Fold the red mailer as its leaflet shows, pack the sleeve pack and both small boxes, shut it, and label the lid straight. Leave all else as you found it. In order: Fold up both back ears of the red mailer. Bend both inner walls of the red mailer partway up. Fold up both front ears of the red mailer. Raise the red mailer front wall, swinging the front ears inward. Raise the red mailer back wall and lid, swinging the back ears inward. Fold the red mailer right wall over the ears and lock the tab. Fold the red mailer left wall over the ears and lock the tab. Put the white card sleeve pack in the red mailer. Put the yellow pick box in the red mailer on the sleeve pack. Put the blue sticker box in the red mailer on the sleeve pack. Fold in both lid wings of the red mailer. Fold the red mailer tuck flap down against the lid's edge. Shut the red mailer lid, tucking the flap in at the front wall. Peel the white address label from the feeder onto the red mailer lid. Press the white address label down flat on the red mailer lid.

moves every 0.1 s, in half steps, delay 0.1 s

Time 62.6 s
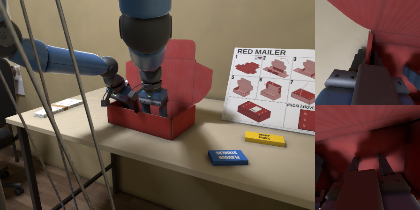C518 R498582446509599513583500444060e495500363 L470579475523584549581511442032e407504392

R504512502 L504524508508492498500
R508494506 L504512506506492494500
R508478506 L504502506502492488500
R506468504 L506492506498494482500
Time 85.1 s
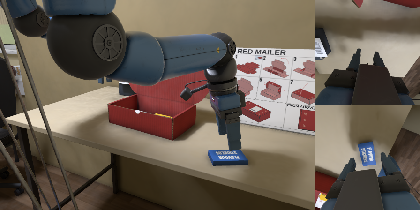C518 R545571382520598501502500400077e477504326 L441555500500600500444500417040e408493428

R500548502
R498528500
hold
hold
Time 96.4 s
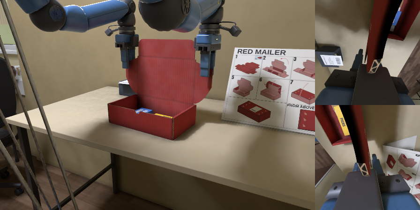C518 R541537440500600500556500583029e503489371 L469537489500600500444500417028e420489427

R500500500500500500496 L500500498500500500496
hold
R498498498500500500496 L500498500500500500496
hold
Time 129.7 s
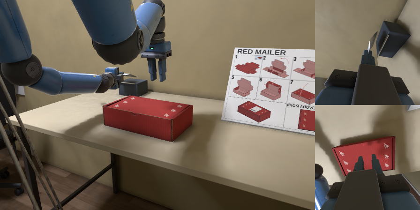C518 R500543451508599513587500450026e480505368 L455551532521500598500600500000e406525408

R500518502 L530480415498500500500
R500514500 L533478397498500502500
L536476399498502502500
L536478399
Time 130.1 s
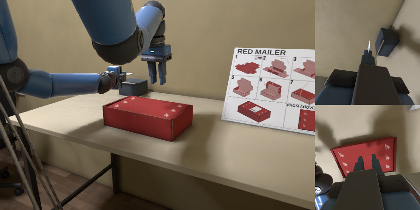C518 R500545451508599513587500450026e480505368 L461547514521502598499600498000e402526397

L536480401
L536484401498502502500
L536486401
L538492399
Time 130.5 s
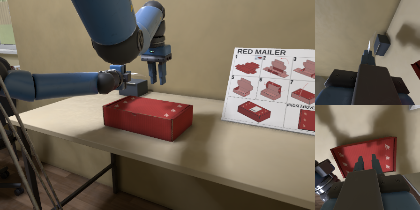C518 R500545451508599513587500450026e480505367 L469543493523504597498600496000e393526389

L538496399498502500500
L538500399498502502500
L536508401
L536512401498502500500
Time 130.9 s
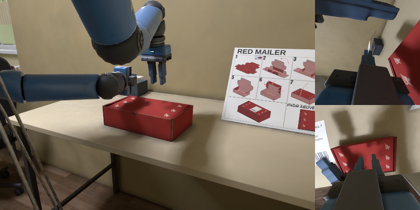C518 R500545451508599513587500450026e480505367 L477543470524506597497600495000e388526389

L538516401498502500500
L538518401
L538518401498500500500
L538520401
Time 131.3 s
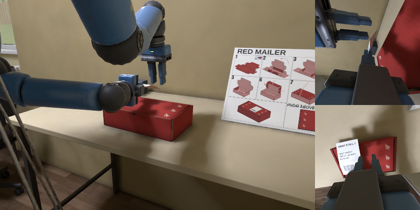C518 R500545451508599513587500450026e480505367 L484547448524507597496600494000e391526393

L536518407498502500500
L523510443
L508502482500500500500
hold
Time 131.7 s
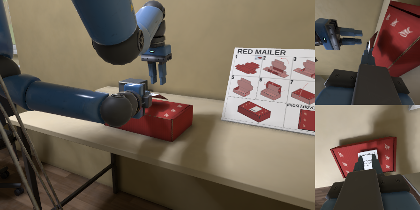C518 R501545451508599513587500450026e480505367 L490550433525509596496600492000e399527393

hold
hold
R500518500 L500518496500502500500
R500536500 L498538494500504500500
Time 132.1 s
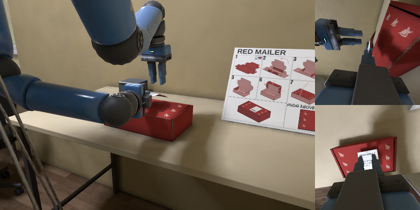C518 R500546451508599513587500450026e480505367 L490551433525508596496600492000e399527393

R500542498 L498538496500504500500
R500540500 L500528500
R500542500 L500524500
R500542500 L500522500
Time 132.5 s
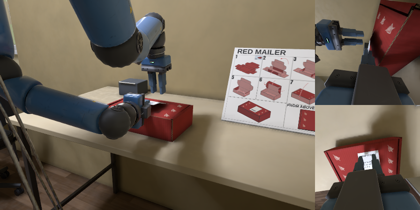C518 R500555451508599513587500450026e479506366 L490558432527508596496600493000e400527393

R500538500 L500514500
R500532500
R500528500
R500522498 L500498500500500500522
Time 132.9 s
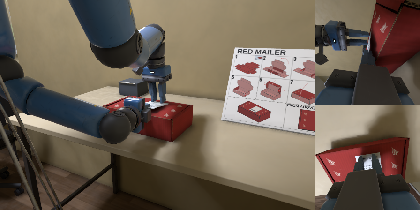C518 R500563451508599513587500450026e479507366 L490561432527508596496600493000e401527392

R500514498 L500494500
L500492500
L500494498
hold
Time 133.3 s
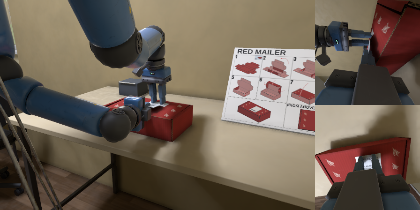C518 R500564451508599513587500450026e479507366 L490560433527508596496600492007e401526392

hold
L500504500
hold
hold
L500500502
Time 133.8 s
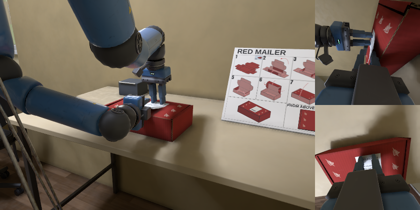C518 R500564451508599513587500450026e479507366 L490559432527508596496600493022e401527392

L500496498
L496498488
L493500476
L493500468
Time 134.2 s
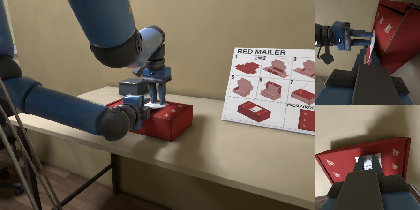C518 R500564451508599513587500450026e479507366 L489558431527508596496600493022e400527392

L487498472
L462480503
R500512498 L437466534500500500528
R500500496 L423462548496500502500
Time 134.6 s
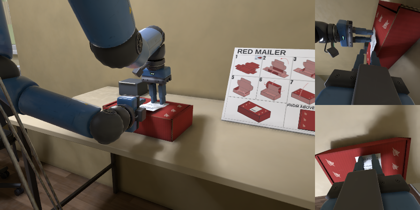C518 R500564451508599513587500450026e479507366 L486557426527508596496600493023e396527394

R496488492496500502500 L421462548490500504500
R487484476490500506500 L421466546482500510500
R479492463486500508500 L421472542476500515500
R483514468490500506500 L419474542472498517500
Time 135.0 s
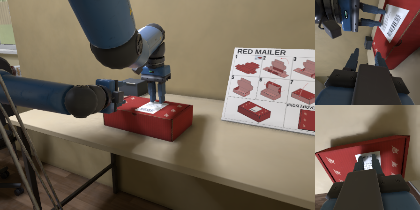C518 R499562449505599509587500450026e479507365 L468549437527518595491598484051e375523398

R492528486494500502500 L419474542470498517500
R498522498 L419476542470500517500
R498512500 L425478540474500517500
R498498498 L455486527484500510500
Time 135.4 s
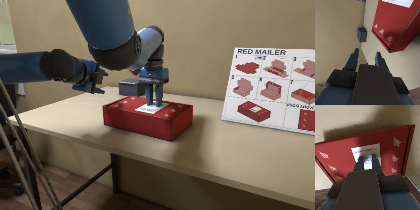C518 R497564445503600504587500450026e479508365 L450543446523541588479590463051e357516391

R496486494498500502500
R490482480496502504500
R481492464492502504500
R483514468
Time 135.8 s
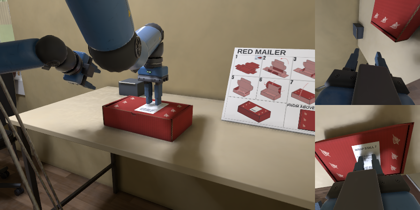C518 R496562443501600502586500450026e478509363 L444541450521549585475586456051e353514384

R492530486
R498524498
R498512498
R498498498
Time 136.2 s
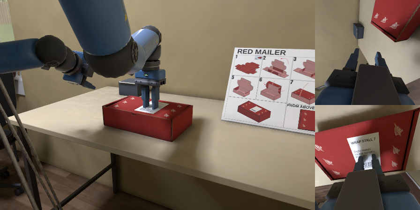C518 R494564439501600501586500450026e478511361 L444541449521548585475587457051e353514384

R496484492
R485480476
R477492461
R481516468
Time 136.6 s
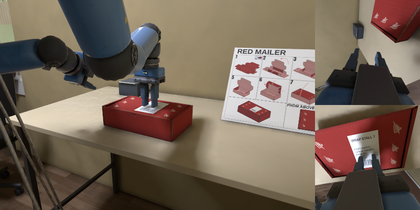C518 R492562437500600500586500450026e477512358 L444542450521549585475587457051e353514384

R492532486
R500524498
hold
R502516500
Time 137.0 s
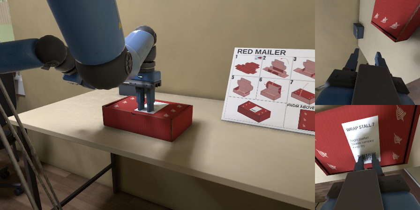C518 R490565432501600501586500450026e475515354 L444541449521548585475587457051e353514384

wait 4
L502500504
hold
L502502504
hold
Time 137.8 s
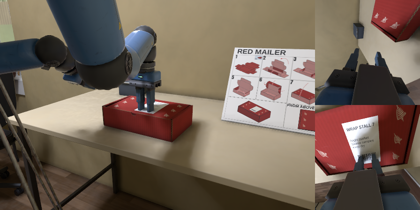C518 R490565432501600501586500450026e475515354 L444541449521548585475587457051e353514384

hold
R504476498
R512438496500500500540
R532428489510500496540
R549442479520500490540
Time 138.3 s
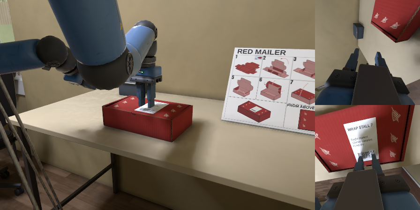C518 R491559432501600501586500450026e476515354 L444542450521548585475587457051e353514384

R565456470526500485540
R573464468528500483540
R577468466528500483540
R577466468528500483533 L500500502
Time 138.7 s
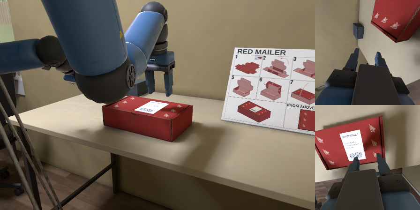C518 R504548426510598519586501450060e477520344 L444541450521548585475587457051e353514384

R577466468528500481500
R571468470526500483500
R542480481516500490500
R514492494
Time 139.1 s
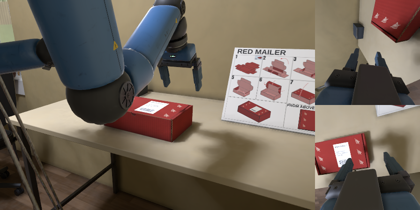C518 R519541420521591536587500450093e477523332 L444541450521548585475587457051e353514384

hold
hold
hold
hold
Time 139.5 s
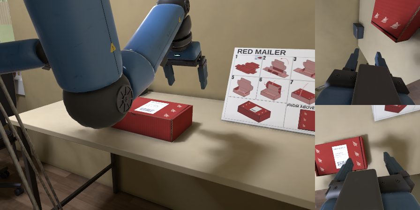C518 R522540419523588540587500450093e477524331 L444541450521548585475587457051e353514384

hold
hold
hold
hold
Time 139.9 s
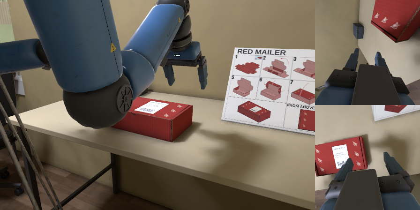C518 R522540419523588540587500450093e477524331 L444541450521548585475587457051e353514384

hold
hold
hold
hold
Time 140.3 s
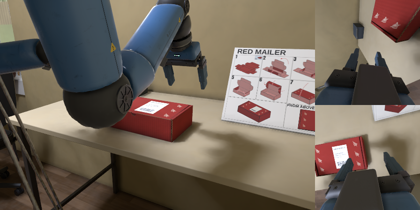C518 R522540419523589540587500450093e477524331 L444541450521548585475587457051e353514384

hold
hold
hold
hold
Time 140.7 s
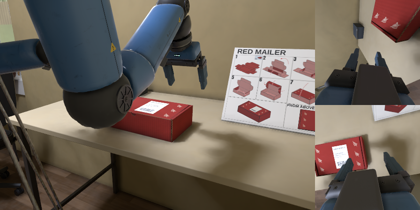C518 R522540419523588540587500450093e477524331 L444541450521548585475587457051e353514384

done
